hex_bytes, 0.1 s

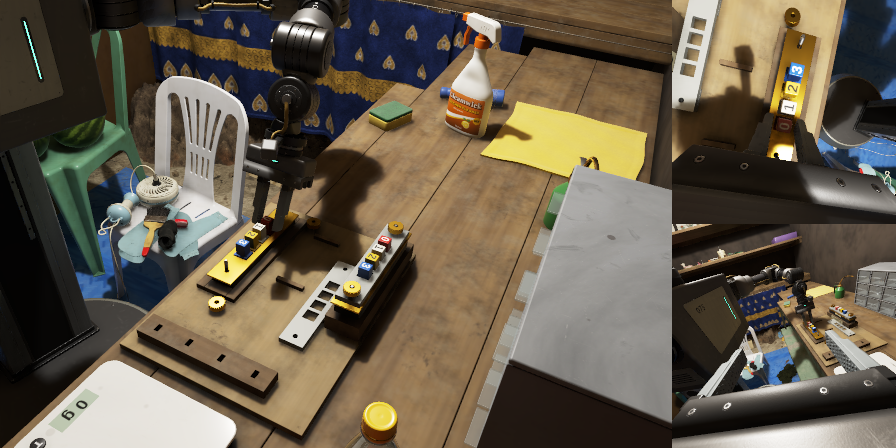R -498 323 443, 61 20 77, 78 2 -63, 110. L -89 595 766, -20 91 -37, -89 0 46, 30. Camera 655, 3 61 79, 100 -5 0

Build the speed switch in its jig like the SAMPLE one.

80080080080080080000082B8007A3800800800BA2
